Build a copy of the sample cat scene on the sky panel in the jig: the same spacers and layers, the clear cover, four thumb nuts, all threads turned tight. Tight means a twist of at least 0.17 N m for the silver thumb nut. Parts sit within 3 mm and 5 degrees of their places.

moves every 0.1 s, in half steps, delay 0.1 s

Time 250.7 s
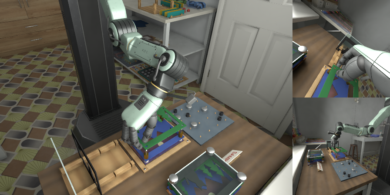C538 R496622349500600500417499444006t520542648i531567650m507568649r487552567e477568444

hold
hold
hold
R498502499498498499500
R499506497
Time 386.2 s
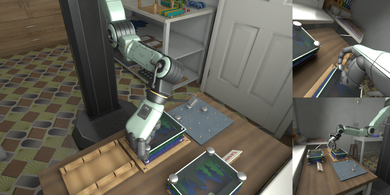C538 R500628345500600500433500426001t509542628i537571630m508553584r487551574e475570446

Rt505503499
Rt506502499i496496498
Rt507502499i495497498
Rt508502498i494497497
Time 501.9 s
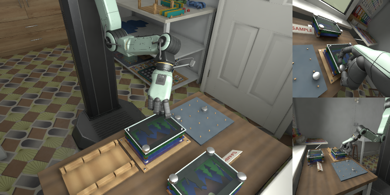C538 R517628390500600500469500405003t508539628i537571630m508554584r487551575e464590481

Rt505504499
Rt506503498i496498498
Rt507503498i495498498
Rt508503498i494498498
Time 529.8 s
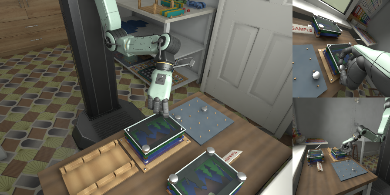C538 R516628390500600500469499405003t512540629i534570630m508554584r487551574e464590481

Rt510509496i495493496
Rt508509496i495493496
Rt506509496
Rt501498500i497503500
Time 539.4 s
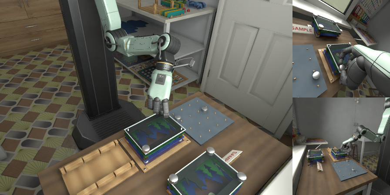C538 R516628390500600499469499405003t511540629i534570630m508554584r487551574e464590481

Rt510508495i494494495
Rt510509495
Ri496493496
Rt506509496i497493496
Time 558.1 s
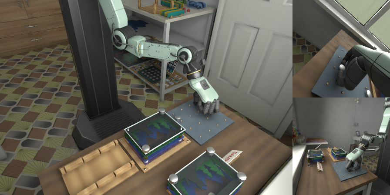C538 R565644409500600500558500419010t523535628i524575630m508552588r487549578e474587481

Rt500506498i501493498m500500496r500500497
Rm500500496r500500497
Rm500500496r500500497
Rm500500496r500501497
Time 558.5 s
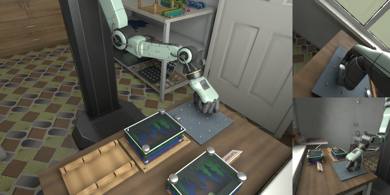C538 R565644409500600500558500419008t522536628i524574631m508552582r487549574e474587481

Rm500500496r500501497
hold
Rm500501497r500501497
hold
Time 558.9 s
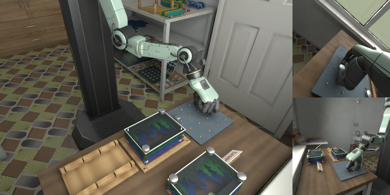C538 R565643409500600500558500419008t522536628i524574631m508552578r487550570e474587481

R500498500
R500488500500498500500m500501499r500501498
R497476495500494500500
R490472486500482500500
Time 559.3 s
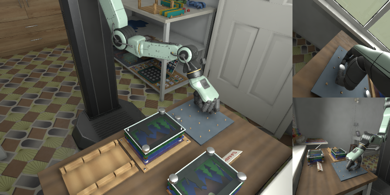C538 R565642409500600500559500419009t522536628i524574631m508554576r487551568e474587481

R485474476500472500500
R475474467500464500500
R469472458500456500500
R468470451502454501500
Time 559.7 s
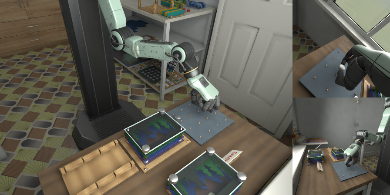C538 R561636403500600500576500435009t522536628i524574631m508554576r487551567e472587478

R464468448502452501500
R461470445500450500500
R459472440500448500500
R455470437502448501500
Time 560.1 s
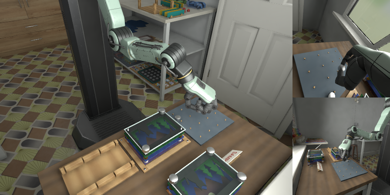C538 R553629391500600499595500468009t522536628i524574631m508554576r487551567e471583467

R452472434502446501500
R452476434502446501500
R457484439502452501500
R461488445500458500500
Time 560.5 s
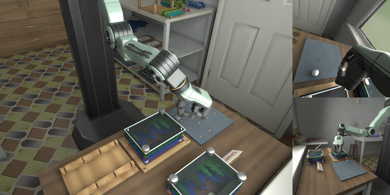C538 R543624377500600500600500509009t522536628i524574631m508554576r487551567e473573448

R467492453500464500500
R473498460500470500500
R477502467499476502500
R482502477499484502500
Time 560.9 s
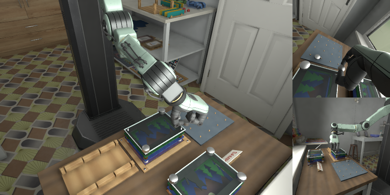C538 R536623367501600500594499535009t522536628i524574631m508554576r487551567e474557431

R491500489500490500500
R497500497
hold
R500500500
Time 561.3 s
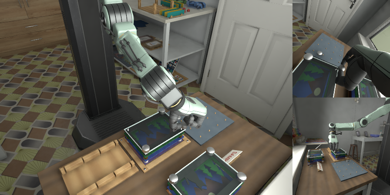C538 R534623365500600500591499541009t522536628i524574631m508554576r487551567e475549425

hold
hold
R496506505
R494510513
R494514513
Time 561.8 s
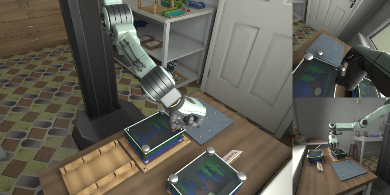C538 R533624366500600500591500541009t522536628i524574631m508554576r487551567e475550426

R495514509
R496514505
R500510500
R501504498
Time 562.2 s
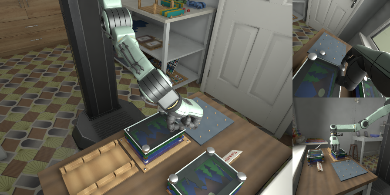C538 R532627367500600500591500541009t522536628i524574631m508554576r487551567e474554428

hold
hold
hold
R500500500500504500500
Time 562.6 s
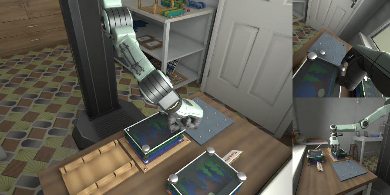C538 R533627367500600500591500541009t522536628i524575631m508554576r487551567e474553428

R500500500500510500500
R498500499500518500500
R498500499500528500500
R498500499500538500500
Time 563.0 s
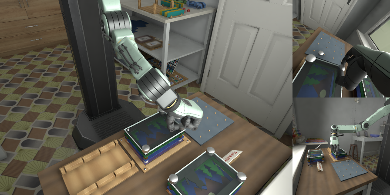C538 R533627367500600500595500531009t522536628i524575631m508554576r487551567e473557431

R498500499500546500500
R498500499500554500500
R500500500500560500500
R500500500500562500500
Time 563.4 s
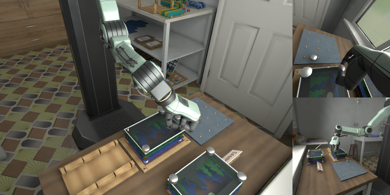C538 R532627367500600501600500493009t522536628i524575631m508554576r487551567e469569441

R499500502500562500500
R499500502498564499500
R499500502497564501500
R499500502499562502500
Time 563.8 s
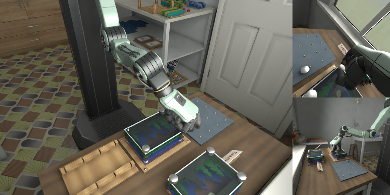C538 R532627367500600500585500447009t522536628i524575631m508554576r487551567e466579454

R500500500500560500500
R500500500500560500500
R501500503499560502500
R501500503499560502500
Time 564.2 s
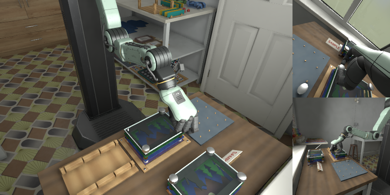C538 R532627367501600501551500414009t522536629i524574631m508554576r487551567e467583462

R502500501499560502500
R502500501499562502500
R502500501499562502500
R502500501501562503500
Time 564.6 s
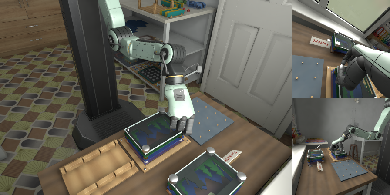C538 R532627367501600500506500400009t522536629i524574631m508554576r487551567e472582465

R501500503501564503500
R501500503501560503500
R502500501501552503500
R502500501501544503500
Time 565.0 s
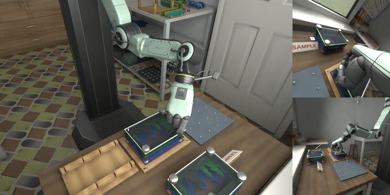C538 R532627368501600499461500408009t522536629i524574631m508554576r487551567e480578462

R501500503501536503500
R501500503502524501500
R502500501502514501500
R500498500502508501500
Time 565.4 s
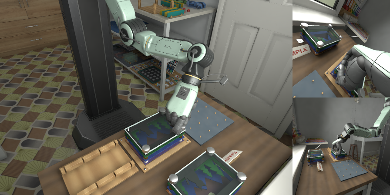C538 R532627368501600499440500420009t522536628i524574631m508554576r487551567e486572458

hold
hold
Rt501504499i501497499m500500501r500500501
Rt500499500i500503500m500500502r500499502
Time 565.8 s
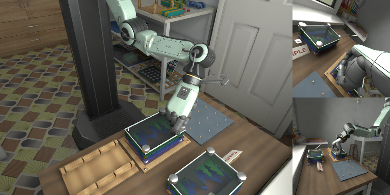C538 R532627368500600500439500421009t522536629i524574631m508554576r487551567e488571457

Rt500498500i501505500m500500503r500499503
R500500500t495498500i504503500m500500503r500499503
Rt490500500i509499500m500500503
Rt487503500i512495500m500500503r500500502
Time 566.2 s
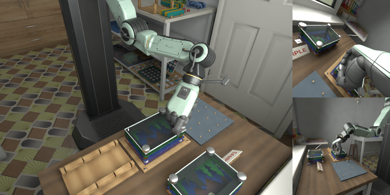C538 R532627368500600500439500421013t519534629i527579631m508554579r487550570e488571457

Rt489504500i510494500r500500502
Rt495505499i504494499
Rt501507499i498494499m500500501
Rt505508499i495493498r500500501
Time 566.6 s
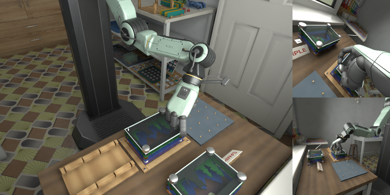C538 R532627368500600500439500421005t507539628i538572631m508554582r487550572e488571457

Rt506506499m500500501
Rt506504499
Rt506503498i496497498m500500501
Rt507503498i495497498r500500501
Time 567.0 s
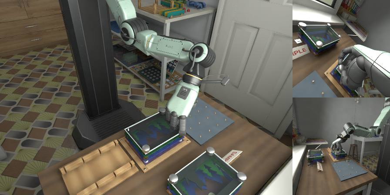C538 R532627368500600500439500421002t510541629i535570631m508554583r487550573e488571457

Rt508503498i494498498
Rt509503498i494497498
Rt510504498i494497498
Rt509504498i495496498
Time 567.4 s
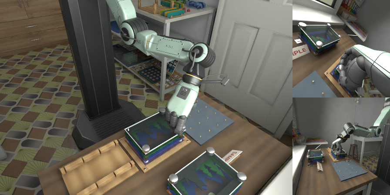C538 R532627368500600500439500421007t515538629i528574632m508554583r487550574e488571457

Rt508505497m500500501
Rt504499499i498500499
Rt503498499i499503499
Rt502497499i500504499
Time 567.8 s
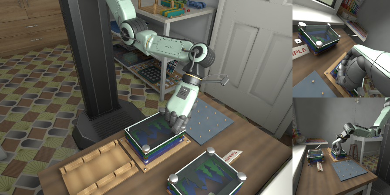C538 R532627368500600500439500421010t522536629i523576631m508554584r487550574e487571457

Rt499498500i502503500
R500500500t492500500i507500500
Rt486502500i512497500
Rt485504500i512494500
